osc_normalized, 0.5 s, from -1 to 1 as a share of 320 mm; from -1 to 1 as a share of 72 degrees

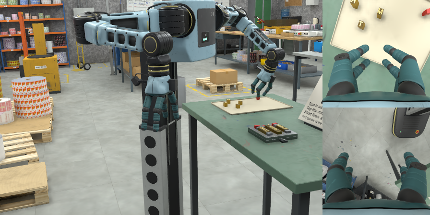R 150 -481 1071, 0 0 -100, 0 100 0, 112, tips 19 -66 131, 19 66 131, -19 66 131, -19 -66 131. L 218 474 957, -38 17 -91, 44 90 -1, 29, tips 19 23 132, 19 -23 131, -19 -22 131, -19 22 131. Base. Camera 627 -1361 1369, -46 85 -25, 88 46 -4

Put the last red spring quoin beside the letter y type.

[0.000, 0.000, 0.000, 0.000, 0.000, 0.000, -1.00, 0.000, 0.000, 0.000, 0.000, 0.000, 0.000, 0.000, 0.000, 0.000, 0.000, 0.000, 0.000, -0.129, 0.413, -0.030, 0.001, 0.000, 0.113, 0.48, 0.000, 0.000, 0.000, 0.000, 0.000, 0.000, 0.000, 0.000, 0.000, 0.000, 0.000, 0.000, 0.000, 0.000, 0.000]
